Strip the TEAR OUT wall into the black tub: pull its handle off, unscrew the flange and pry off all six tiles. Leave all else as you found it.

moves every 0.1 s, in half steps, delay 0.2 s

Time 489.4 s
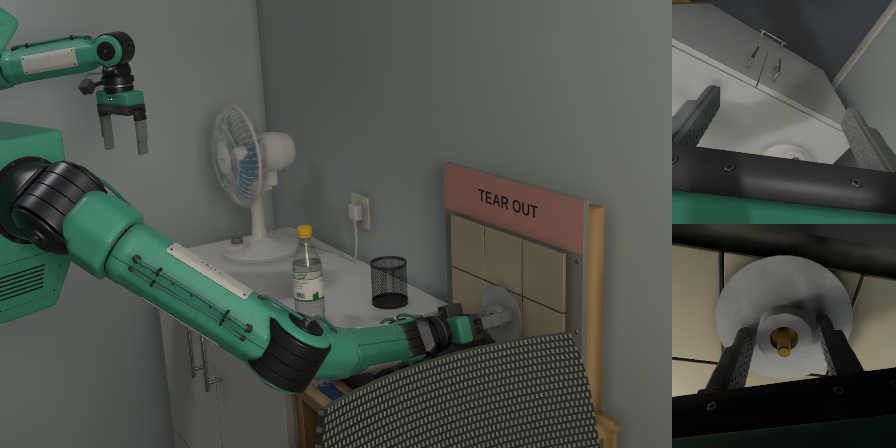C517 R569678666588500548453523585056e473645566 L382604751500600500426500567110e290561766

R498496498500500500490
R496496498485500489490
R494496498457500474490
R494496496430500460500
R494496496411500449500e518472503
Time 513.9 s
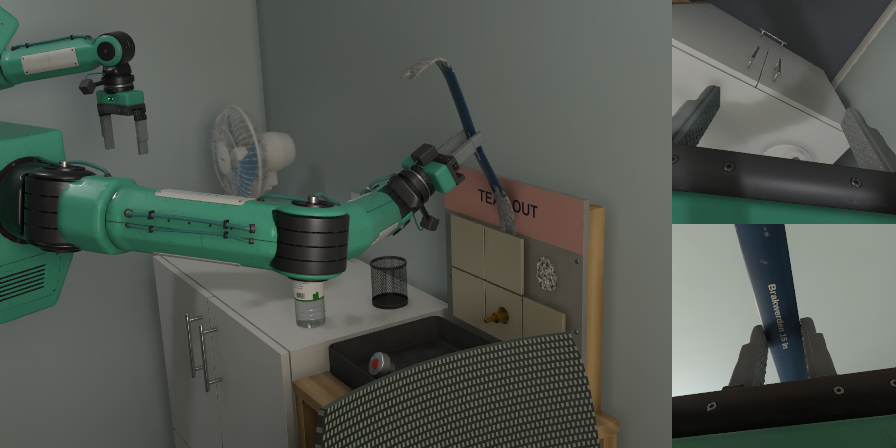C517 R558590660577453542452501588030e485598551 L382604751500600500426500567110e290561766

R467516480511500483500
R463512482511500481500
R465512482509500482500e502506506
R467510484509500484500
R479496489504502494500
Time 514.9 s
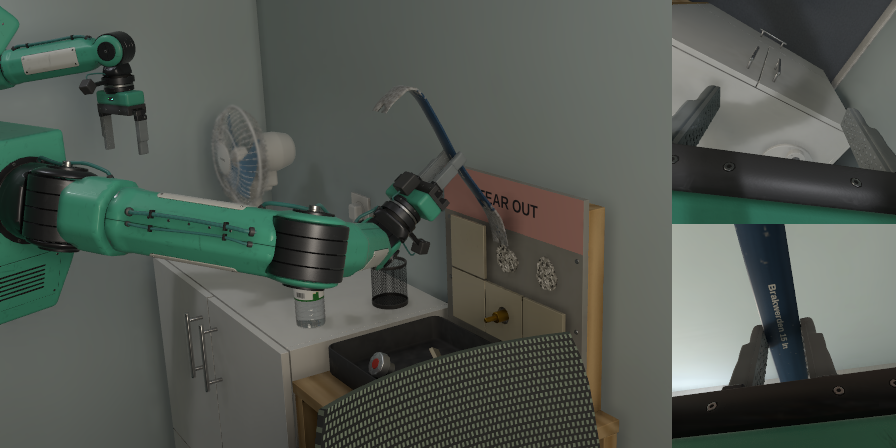C517 R549594655572443539452500588030e483600548 L382604751500600500426500567110e290561766

hold
hold
hold
hold
R498492500
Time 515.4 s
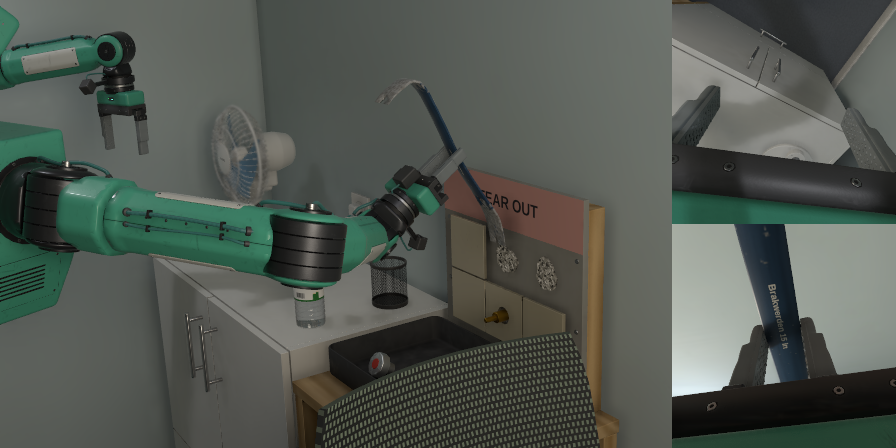C517 R549593655573444540452500588030e483599547 L382604751500600500426500567110e290561766

hold
hold
hold
R496494500
R493486510500500500500
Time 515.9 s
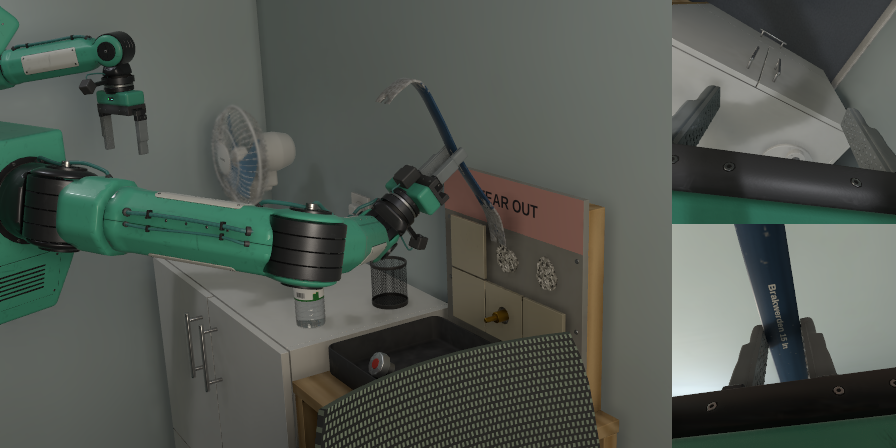C517 R549593655573444540452500588030e483599547 L382604751500600500426500567110e290561766

R488462535500500502500
R481442565498498504500
R471438591498498506500
R465448598498500504500e526494583
R463466596e523496589
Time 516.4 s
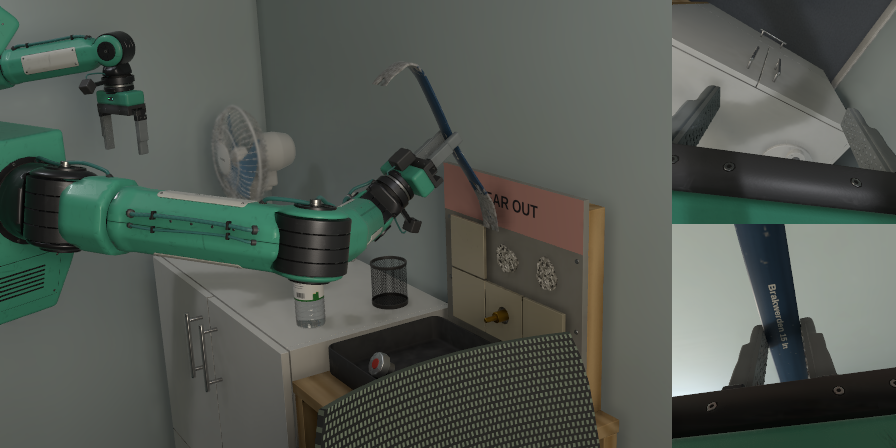C517 R547585667575447541452500588030e486599555 L382604751500600500426500567110e290561766

R474482577500500500500
R496502546
R511514519
R512524505
R506530500498500502500
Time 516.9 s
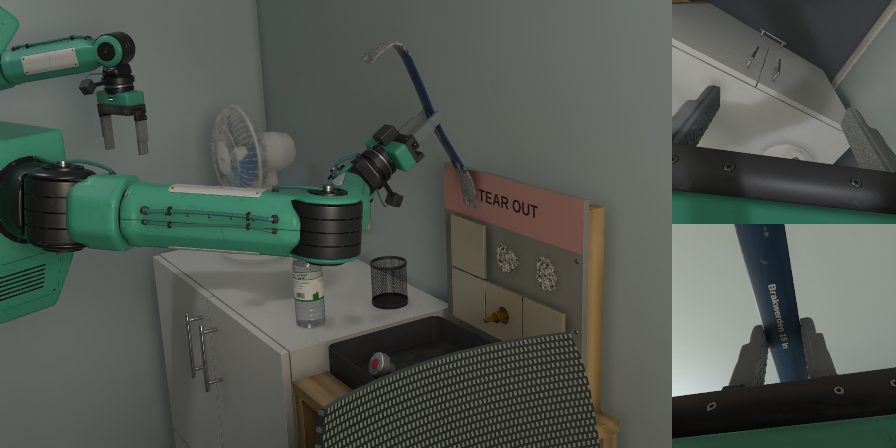C517 R544583684576449541453500588030e490599570 L382604751500600500426500567110e290561766

R506534502
R500530500
R484524493504500492500
R471516484509500486500
R465514480511500483500e500510506
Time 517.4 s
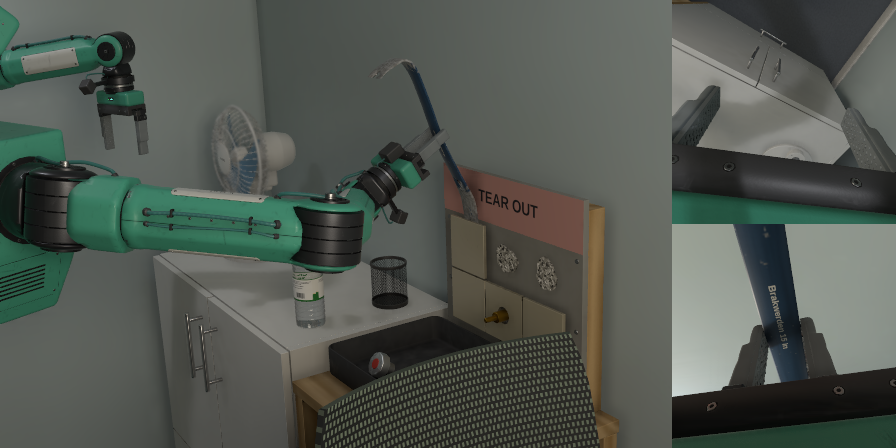C517 R544592684575448541452500588030e490603571 L382604751500600500426500567110e290561766

R465512480511500483500e500510506
R467512482509500482500
R471508484507500486500
R482494491502500496500
R494484496496500508500
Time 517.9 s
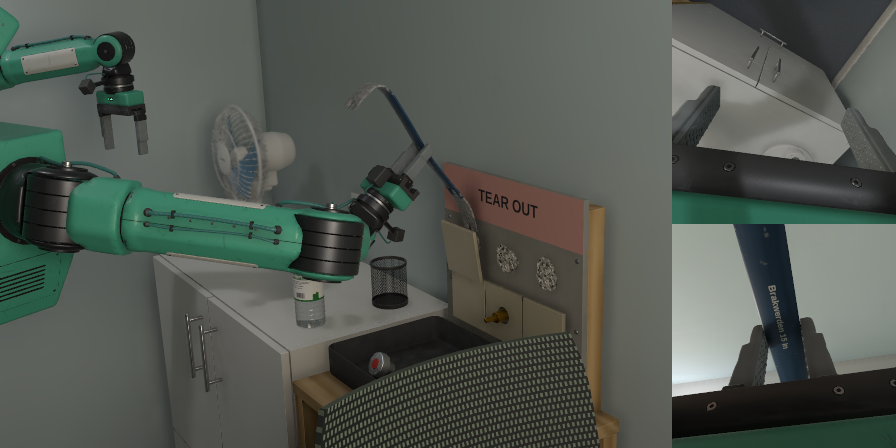C517 R536596680566434536452500588030e489607571 L382604751500600500426500567110e290561766

R498476500491500514500
R500476500493500512500
R498482500498500506500
hold
hold
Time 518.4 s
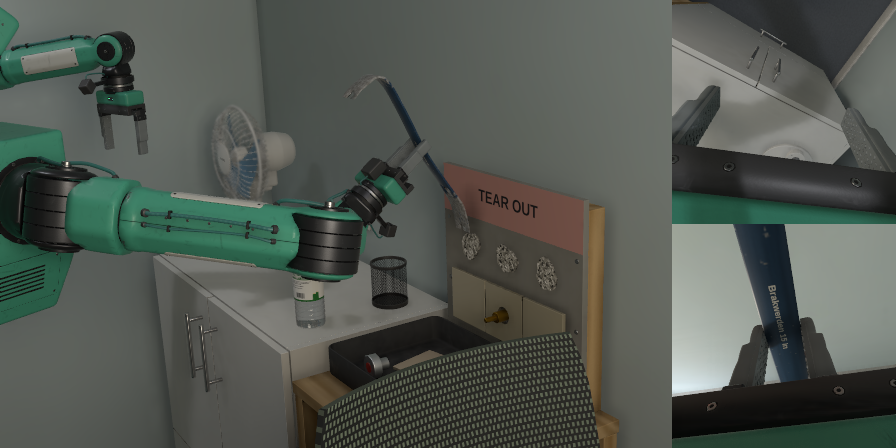C517 R536593680571442539452500588030e489604568 L382604751500600500426500567110e290561766

hold
hold
hold
hold
hold
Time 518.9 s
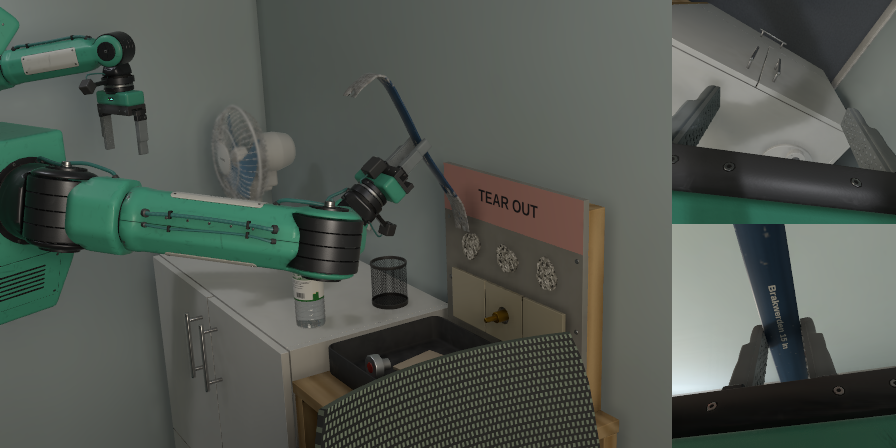C517 R536593680571442539452500588030e489604568 L382604751500600500426500567110e290561766

hold
hold
hold
hold
hold
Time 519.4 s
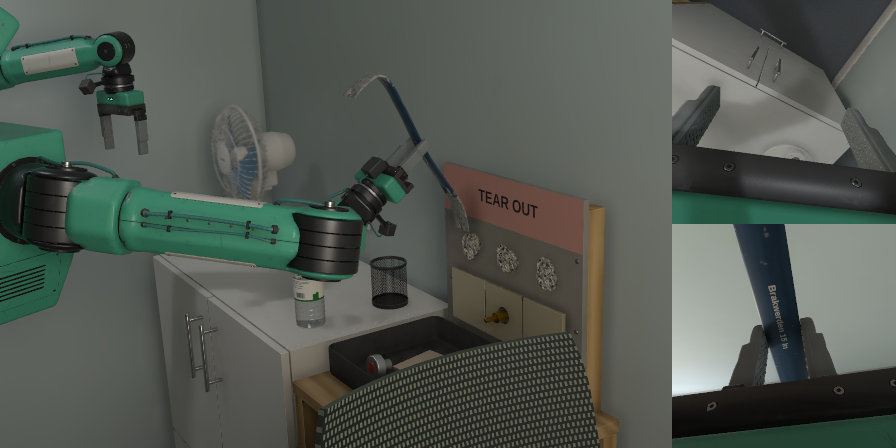C517 R536593680571442539452500588030e489604568 L382604751500600500426500567110e290561766

hold
hold
hold
hold
hold
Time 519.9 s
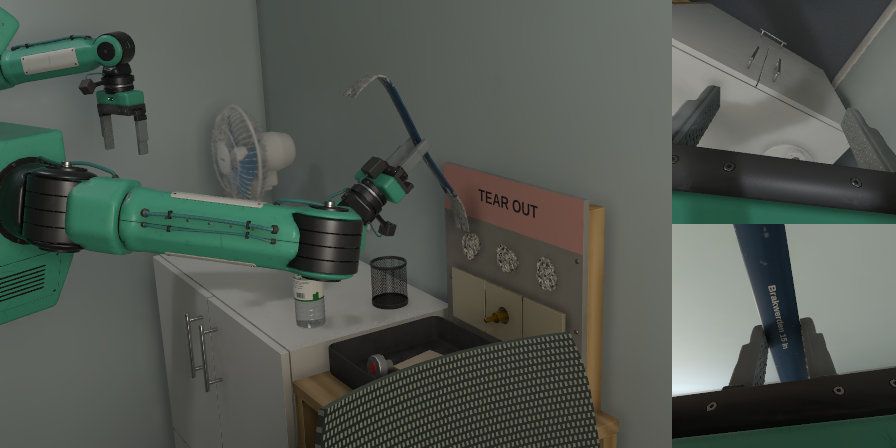C517 R536593680571442539452500588030e489604568 L382604751500600500426500567110e290561766

hold
hold
hold
hold
hold
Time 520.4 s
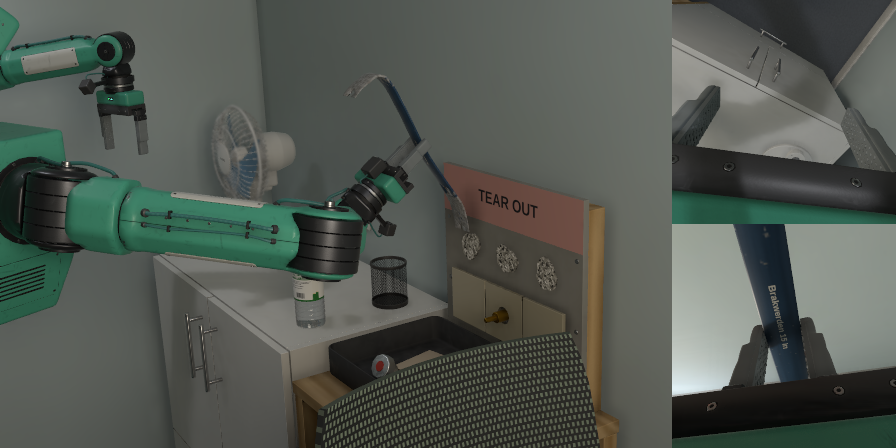C517 R536593680571442539452500588030e489604568 L382604751500600500426500567110e290561766

hold
hold
hold
hold
hold
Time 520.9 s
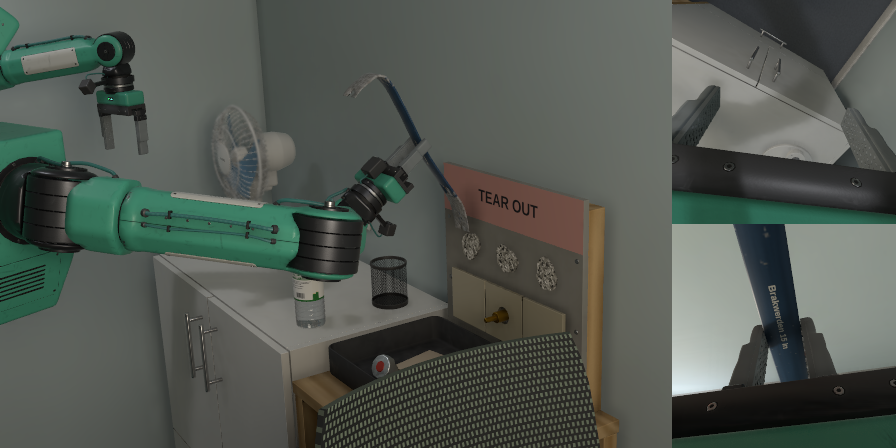C517 R536593680571442539452500588030e489604568 L382604751500600500426500567110e290561766

hold
hold
hold
hold
hold
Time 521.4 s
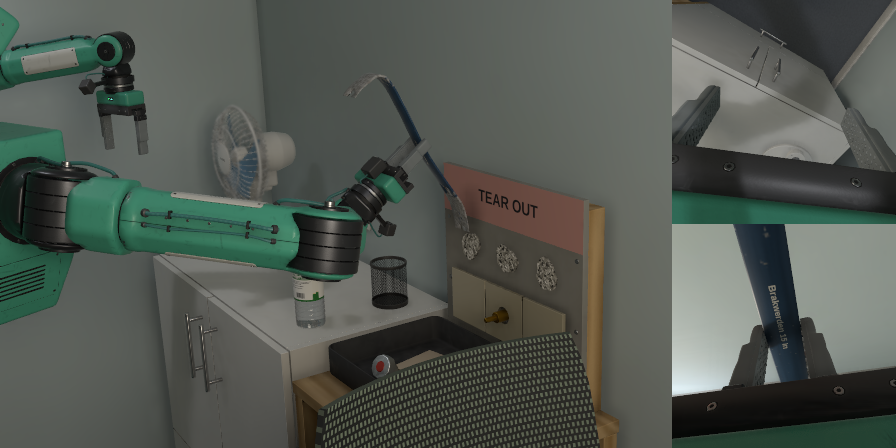C517 R536593680571442539452500588030e489604568 L382604751500600500426500567110e290561766

hold
hold
hold
hold
R517520475498500500500
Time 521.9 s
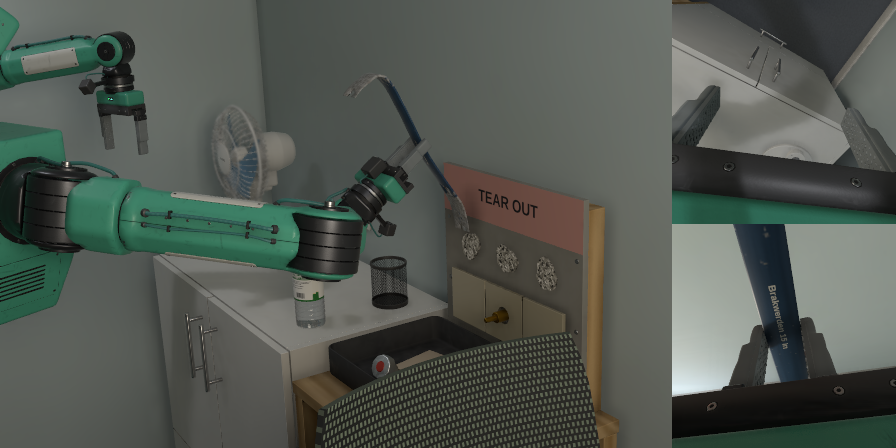C517 R536593680571442539452500588030e489604568 L382604751500600500426500567110e290561766

R541548452498500502500
R555568447498500504500e493510476
R552568463e496512494
R543552488498502502500e501514516
R530534508e503516524
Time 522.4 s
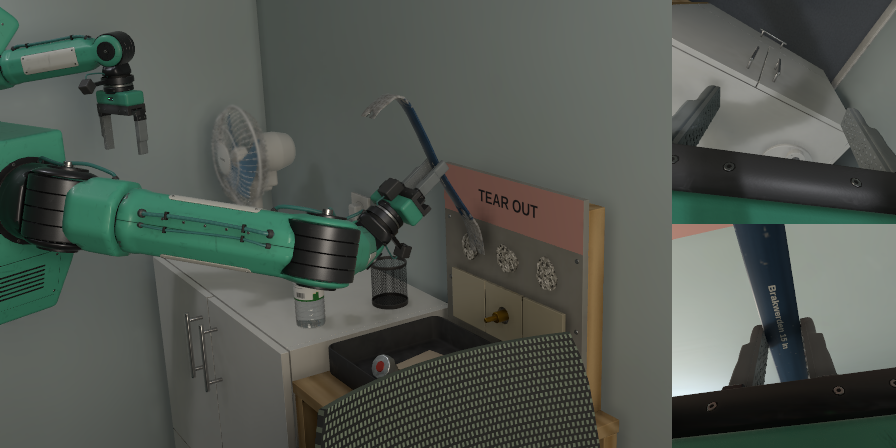C517 R545606671572443540452500588030e488606562 L382604751500600500426500567110e290561766

R515522513e503512524
R506524506500500502500e503510522
R508530504498500504500
R510532505498500506500
R498526502500500500500
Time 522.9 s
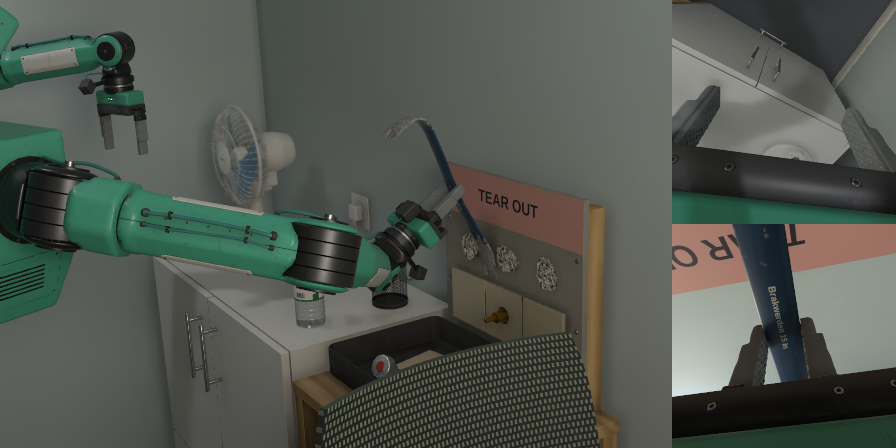C517 R551616672574446540452500588030e488609566 L382604751500600500426500567110e290561766

R484516495504500492500
R475512487507500486500
R471512482509500484500
R469512482509500484500
R469514482509500484500
